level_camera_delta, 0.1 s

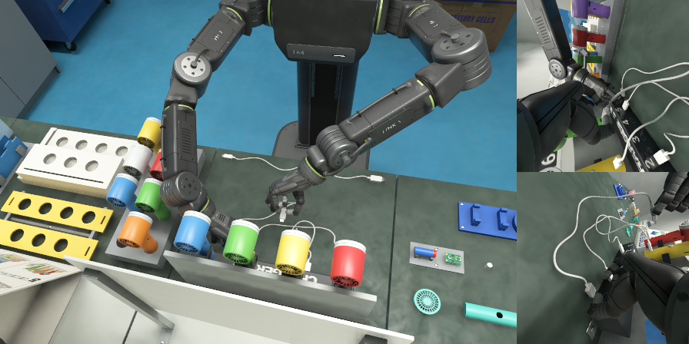R -157 866 354, -7 94 -35, 99 1 -17, 19, tips 14 18 90, 14 61 92, 6 37 62, -8 33 55, -17 33 50. L -25 765 379, -16 76 -62, 97 1 -24, 3, tips 17 -27 91, 17 -48 92, 5 -38 52, -9 -36 47, -19 -35 43. Base. Camera 1701, -8 83 54, 99 10 0

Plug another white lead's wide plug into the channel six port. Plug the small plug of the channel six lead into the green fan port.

R499506498500500500499t500502500i500498500m500500499l500500500 L500500500500500500497t502488495i501512492m500500500r500499499l500500500
